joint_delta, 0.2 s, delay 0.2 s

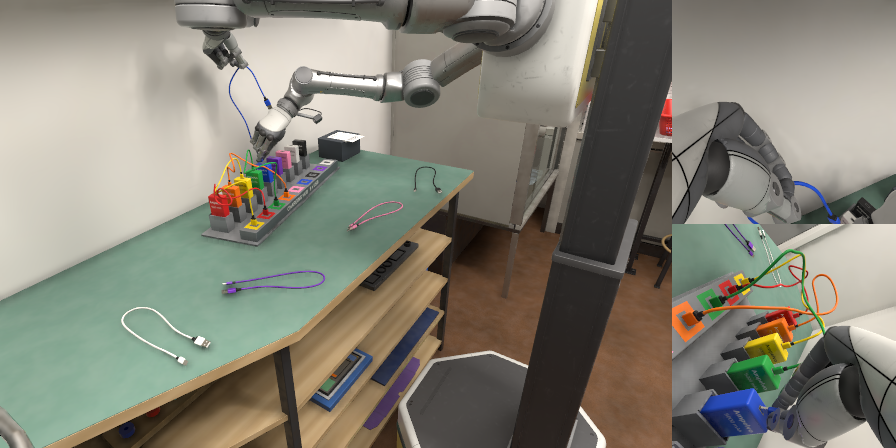R joints 53 10 -36 63 72 -56 -82, 761 83 947, 46 25 -85, -28 95 13, 0, tips 17 42 134, 18 57 136, 7 48 68, -11 47 60. L joints 81 56 -78 95 79 -35 69, 775 99 1199, -6 -58 -81, -100 10 0, 0, tips 19 -47 122, 20 -57 123, 7 -48 68, -11 -47 60. Torso joints 849. Base. Camera -154 916 1373, 54 -69 -48, -80 -59 -4

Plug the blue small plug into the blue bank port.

R419516496600448599427500t505537479i508463478m500499500r500499500 L497502500507491501509500t504469481i506527479m500500500r500500500 B500500500
